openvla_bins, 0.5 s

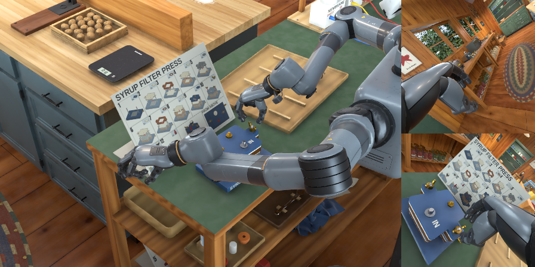R 163 -50 1817, 3 76 65, -93 -22 31, 34, tips 17 22 123, 26 72 125, 6 73 125, -13 40 66. L -165 109 1463, -41 69 60, 91 37 20, 46, tips 17 -15 124, 26 -78 125, 6 -78 125, -13 -40 67. Base. Camera 1294, -3 -76 -65

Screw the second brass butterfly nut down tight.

128 128 127 128 128 128 91 128 128 128 128 128 128 128 128 128 128 128 128 128 128 128 128 128 128 123 128 128 128 128 128 128 128 128 128 128 128 128 128 128 128
